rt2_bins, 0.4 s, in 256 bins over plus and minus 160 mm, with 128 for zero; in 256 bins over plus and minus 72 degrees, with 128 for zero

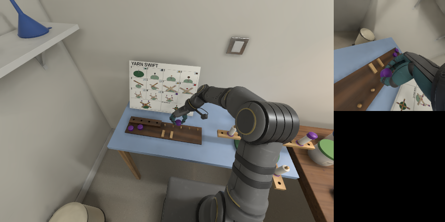R 435 179 101, 0 0 -100, -22 98 0, 24, tips 13 21 104, 18 57 105, 3 58 105. Base. Camera 16 172 682, 64 11 -76, 17 -99 0

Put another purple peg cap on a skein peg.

0 131 85 147 128 128 99 227 128 128 128 128 128 128 128 128 128 128 128 128
